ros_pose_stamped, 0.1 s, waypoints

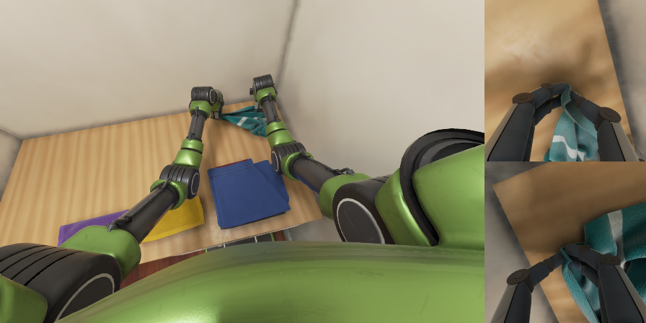R 754 -239 844, 6 -1 -100, -99 15 -7, 1, tips 0 -9 142, 12 8 144, -12 11 145. L 722 -24 863, 9 -5 -99, 85 -51 10, 0, tips 0 7 143, 12 -7 145, -12 -8 145. Base. Head -12 64. Camera 96 -14 1582, 43 -9 -90, -21 -98 0
right_pose: {position: {x: 0.7537, y: -0.2388, z: 0.8436}, orientation: {x: -0.650, y: 0.760, z: -0.026, w: 0.021}}
right_gripper: {position: 0.0009}
right_thumb: {thumb_x: 0.0000, thumb_y: -0.0086, thumb_z: 0.1420}
right_index: {index_x: 0.0115, index_y: 0.0083, index_z: 0.1441}
right_middle: {middle_x: -0.0115, middle_y: 0.0106, middle_z: 0.1448}
left_pose: {position: {x: 0.7215, y: -0.0244, z: 0.8626}, orientation: {x: 0.869, y: 0.492, z: 0.027, w: 0.045}}
left_gripper: {position: 0.0000}
left_thumb: {thumb_x: 0.0000, thumb_y: 0.0073, thumb_z: 0.1434}
left_index: {index_x: 0.0115, index_y: -0.0067, index_z: 0.1448}
left_middle: {middle_x: -0.0115, middle_y: -0.0083, middle_z: 0.1453}
base: {forward: 0.0000, left: 0.0000, turn_left: 0.000}
head: {pan: -0.211, tilt: 1.116}

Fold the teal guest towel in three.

right_pose: {position: {x: 0.7554, y: -0.2420, z: 0.8419}, orientation: {x: -0.649, y: 0.760, z: -0.026, w: 0.021}}
right_gripper: {position: 0.0045}
right_thumb: {thumb_x: 0.0000, thumb_y: -0.0110, thumb_z: 0.1431}
right_index: {index_x: 0.0115, index_y: 0.0100, index_z: 0.1446}
right_middle: {middle_x: -0.0115, middle_y: 0.0106, middle_z: 0.1457}
left_pose: {position: {x: 0.7215, y: -0.0242, z: 0.8627}, orientation: {x: 0.871, y: 0.487, z: 0.027, w: 0.049}}
left_thumb: {thumb_x: 0.0000, thumb_y: -0.0164, thumb_z: 0.1281}
left_index: {index_x: 0.0115, index_y: 0.0123, index_z: 0.1354}
left_middle: {middle_x: -0.0115, middle_y: 0.0127, middle_z: 0.1349}
base: {forward: -0.0001, left: -0.0001, turn_left: 0.000}
head: {pan: -0.202, tilt: 1.117}
